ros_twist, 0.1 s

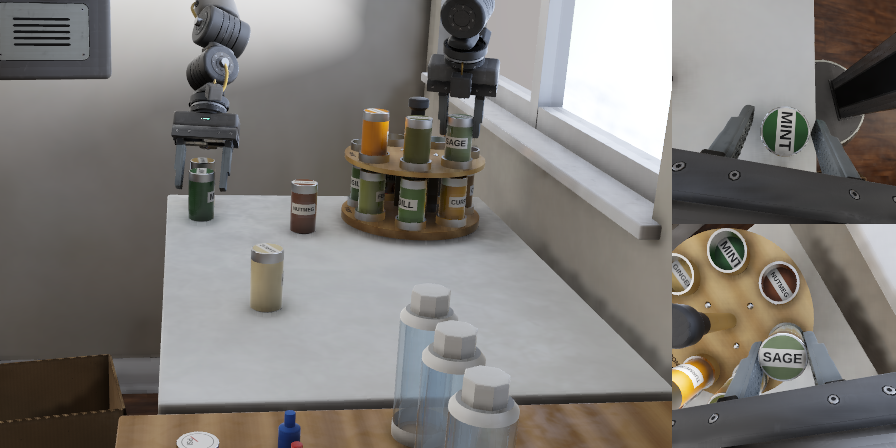R 718 -67 183, 16 25 -96, 84 -54 0, 43. L 319 94 66, -21 -52 -83, -93 38 0, 64. Camera -64 -1497 514, 35 89 -30, 93 -36 5

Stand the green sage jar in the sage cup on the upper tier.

right_twist: {linear: {x: 0.000, y: 0.000, z: 0.000}, angular: {x: 0.00, y: 0.00, z: 0.00}}
right_gripper: {position: 0.056}
left_twist: {linear: {x: 0.000, y: 0.000, z: 0.000}, angular: {x: 0.00, y: 0.00, z: 0.00}}
left_gripper: {position: 0.035}
